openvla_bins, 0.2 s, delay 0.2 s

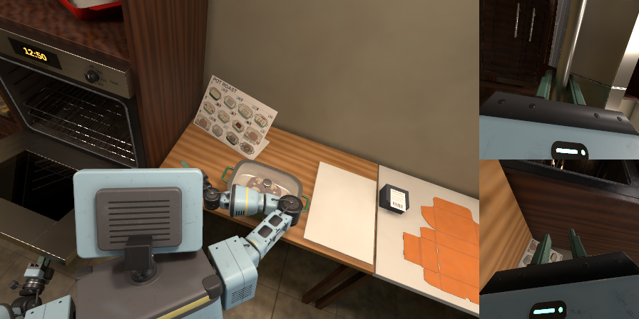R -235 28 1267, -60 -62 50, -24 -46 -86, 34. L -755 355 1151, -1 -79 61, 15 -60 -78, 27. Base. Camera 2081, 15 -62 -77

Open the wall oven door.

128 128 128 128 128 128 79 124 146 150 134 130 127 62 128 128 128
